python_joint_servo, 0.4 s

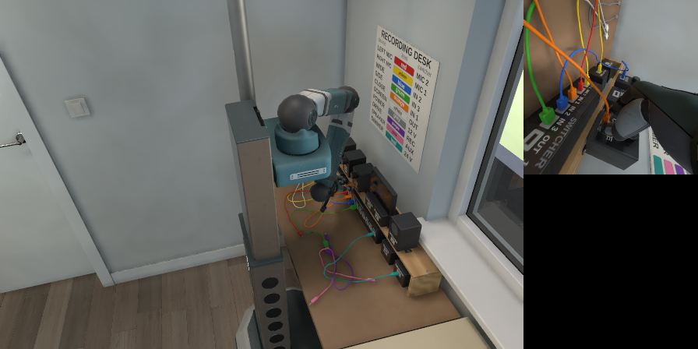R joints -43 101 116 -107 -71, 336 219 140, 89 5 -46, -3 100 4, 6, tips 15 32 124, 15 61 126, 7 45 63. Torso joints 894. Base. Camera -206 -1003 1219, 11 79 -60, 98 -20 -9
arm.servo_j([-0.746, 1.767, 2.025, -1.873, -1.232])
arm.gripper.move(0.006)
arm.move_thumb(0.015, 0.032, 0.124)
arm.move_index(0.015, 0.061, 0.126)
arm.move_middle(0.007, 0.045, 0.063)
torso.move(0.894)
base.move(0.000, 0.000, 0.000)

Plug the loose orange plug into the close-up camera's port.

arm.servo_j([-0.751, 1.772, 2.026, -1.884, -1.229])
arm.gripper.move(0.000)
arm.move_thumb(0.017, 0.051, 0.118)
arm.move_index(0.019, 0.041, 0.119)
arm.move_middle(0.007, 0.045, 0.062)
